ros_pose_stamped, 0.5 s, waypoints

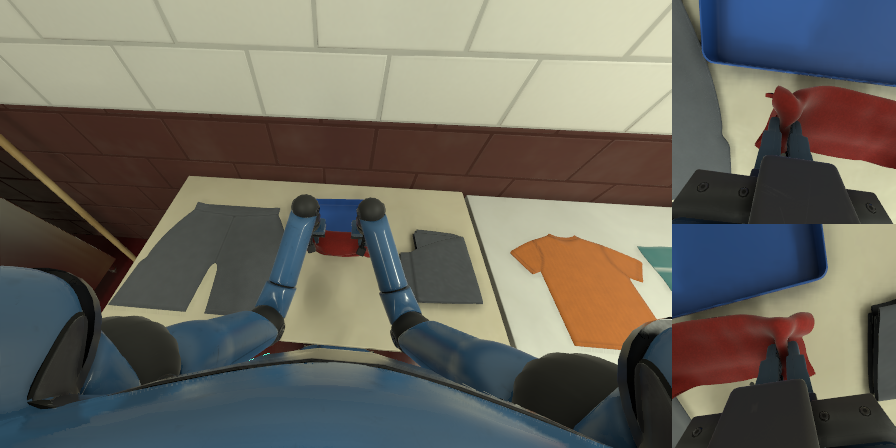R 515 -63 933, 13 0 -99, -1 -100 0, 11. L 514 118 932, 13 -1 -99, -1 -100 1, 12. Base. Camera 102 6 1647, 56 4 -83, 8 -100 0
right_pose: {position: {x: 0.5152, y: -0.0627, z: 0.9334}, orientation: {x: 0.998, y: -0.004, z: 0.066, w: 0.001}}
right_gripper: {position: 0.0111}
left_pose: {position: {x: 0.5143, y: 0.1183, z: 0.9324}, orientation: {x: 0.998, y: -0.003, z: 0.066, w: 0.003}}
left_gripper: {position: 0.0118}
base: {forward: 0.0000, left: 0.0000, turn_left: 0.000}

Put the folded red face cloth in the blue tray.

right_pose: {position: {x: 0.6676, y: -0.0323, z: 0.9195}, orientation: {x: 0.994, y: 0.025, z: 0.105, w: -0.002}}
right_gripper: {position: 0.0058}
left_pose: {position: {x: 0.6574, y: 0.1484, z: 0.9185}, orientation: {x: 0.995, y: 0.024, z: 0.101, w: -0.002}}
left_gripper: {position: 0.0067}
base: {forward: 0.0000, left: 0.0001, turn_left: 0.000}
